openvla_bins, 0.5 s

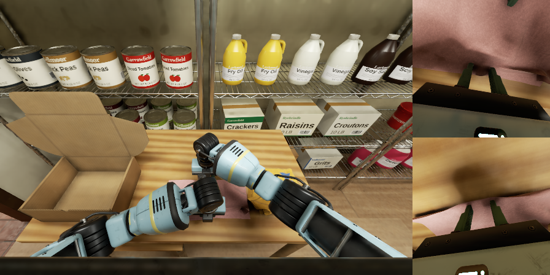R 0 192 686, 0 80 60, 100 0 0, 40. L 5 282 592, 0 62 78, 100 0 0, 36. Base. Head 0 44. Camera 1429, 0 -72 -69

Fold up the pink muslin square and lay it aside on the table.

128 127 128 129 128 128 69 128 127 127 128 128 128 67 128 128 128 128 128
